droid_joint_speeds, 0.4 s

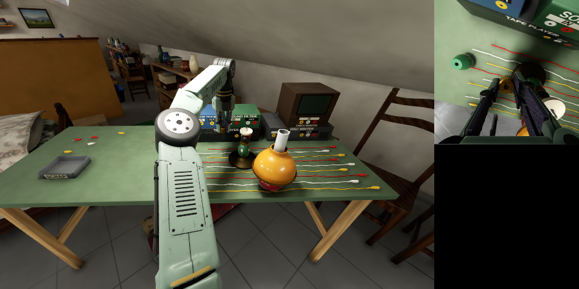R joints -17 113 99 44 68 100 -42, 882 -67 948, 0 0 -100, 26 -97 0, 28. Torso joints 563. Base. Camera 244 -5 1309, 81 -5 -58, -6 -100 0

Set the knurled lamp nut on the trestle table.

[-0.23, -0.28, 0.04, 0.31, 0.15, -0.32, 0.59, 0.85, 0.000, 0.000, 0.000, 0.000]
